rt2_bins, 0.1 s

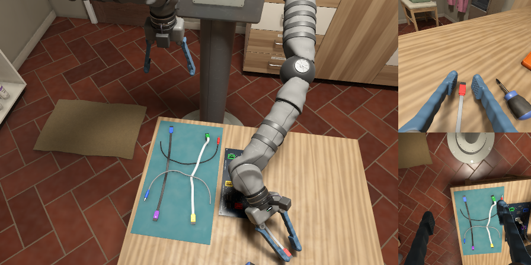R 400 -115 258, 0 0 -100, -6 100 0, 124. L 824 290 35, 62 60 -50, 69 -72 0, 29. Camera 996 59 843, -54 -7 -84, -14 99 0

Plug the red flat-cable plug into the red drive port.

0 128 128 128 128 128 128 0 128 128 125 128 128 128 194
